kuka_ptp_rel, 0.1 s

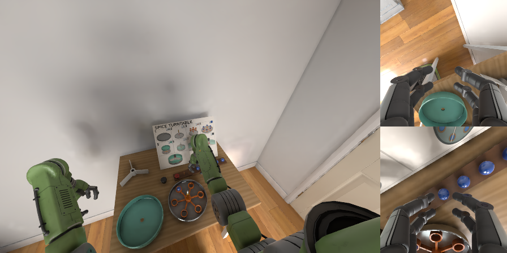R joints -4 8 52 42 135 127 -108, 573 -161 34, 0 0 -100, -39 -92 0, 34, tips 18 -25 147, 18 25 147, -18 25 147, -18 -25 147. L joints 28 -15 82 46 119 149 -109, 450 396 119, 0 0 -100, 94 -34 0, 42, tips 19 29 146, 18 -29 146, -18 -29 146, -18 29 146. Torso joints 744. Base. Camera 119 -17 754, 77 -16 -61, -20 -98 0

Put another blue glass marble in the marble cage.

R: PTP_REL {A1 0.01, A2 -0.01, A3 -0.29, A4 0.06, A5 0.24, A6 -0.39, A7 0.23}
R: GRIP(24.4)
R: SET_thumb({thumb_x 0.0, thumb_y 1.3, thumb_z 0.0})
R: SET_index({index_x 0.0, index_y -1.2, index_z 0.0})
R: SET_middle({middle_x 0.0, middle_y -1.2, middle_z 0.0})
R: SET_ring({ring_x 0.0, ring_y 1.1, ring_z 0.0})
L: GRIP(42.5)
